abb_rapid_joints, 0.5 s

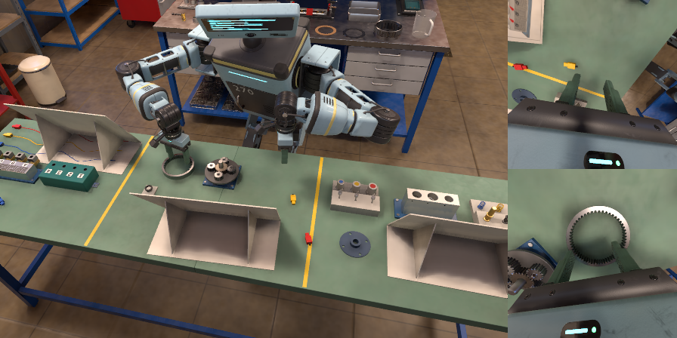R joints 114 36 -91 108 87 -88 71, 478 -142 59, 1 1 -100, 0 -100 -1, 68. L joints 117 61 -73 129 102 -103 5, 382 263 168, -1 0 -100, -90 -44 1, 44. Torso joints 407. Base. Camera 1221 633 1055, -60 -35 -72, -48 88 -3
T_ROB_R: MoveAbsJ [114.1,36.4,-90.6,107.8,86.9,-87.9,71.4], vmax, fine, tool0;
T_ROB_R: g_MoveTo 68.5;
T_ROB_L: MoveAbsJ [117.3,61.3,-73.1,128.7,101.7,-103.4,5.0], vmax, fine, tool0;
T_ROB_L: g_MoveTo 43.9;
Set_torso [406.7];
Set_base [0.0,0.0,0.0];

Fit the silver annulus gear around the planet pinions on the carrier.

T_ROB_R: MoveAbsJ [110.6,37.4,-92.5,106.6,82.9,-85.4,67.2], vmax, fine, tool0;
T_ROB_L: MoveAbsJ [117.2,61.3,-73.1,128.7,101.7,-103.4,5.0], vmax, fine, tool0;
Set_base [0.1,-0.1,0.0];
